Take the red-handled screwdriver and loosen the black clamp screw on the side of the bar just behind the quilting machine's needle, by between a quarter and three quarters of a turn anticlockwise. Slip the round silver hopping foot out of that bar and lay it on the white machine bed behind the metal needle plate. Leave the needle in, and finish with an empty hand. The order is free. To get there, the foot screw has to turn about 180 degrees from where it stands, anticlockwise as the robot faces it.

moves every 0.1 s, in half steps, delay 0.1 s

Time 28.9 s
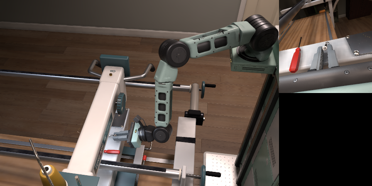C545 R460765450406531516517500599016e528673482

hold
hold
R512490497500500502519
R527478494500500502525
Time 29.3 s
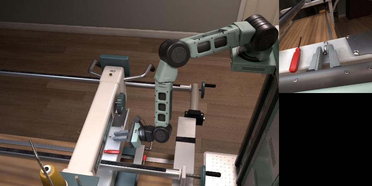C545 R461764450406531516517500599035e528673482

R541466493500500500500
R551460492500500496508
R563456491499500490500
R573456490497500484506
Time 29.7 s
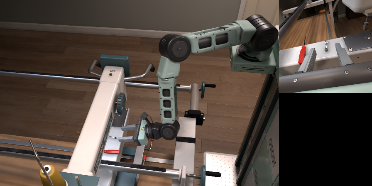C545 R473756448408536515517500599056e528663482

R575460492497502482500
R569464493497502482504
R559470495497500484500e510450505
R549476494497500486500
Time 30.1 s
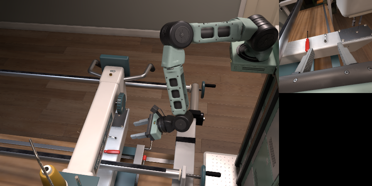C545 R487749446413547515517500599059e530651484

R531486494
hold
hold
hold
R502498500500500498500
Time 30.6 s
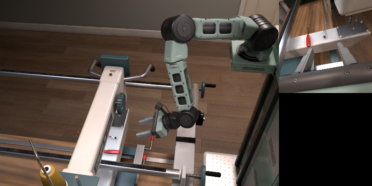C545 R489748446414549515517500599059e531648484

hold
hold
hold
hold
